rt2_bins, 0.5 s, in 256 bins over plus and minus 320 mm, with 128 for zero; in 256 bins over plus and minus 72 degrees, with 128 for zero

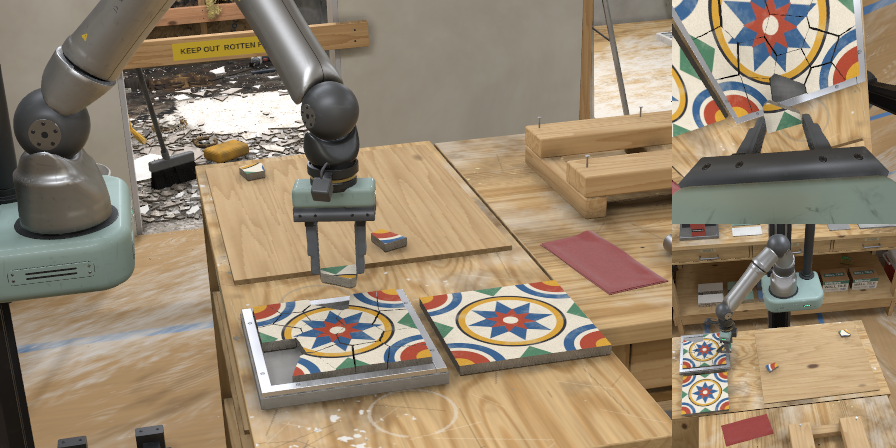R 427 -317 75, 0 0 -100, -97 25 0, 52. Base. Camera 200 -1729 723, 15 91 -38, 98 -18 -5

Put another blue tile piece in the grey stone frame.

0 121 119 126 128 128 129 162 128 128 128
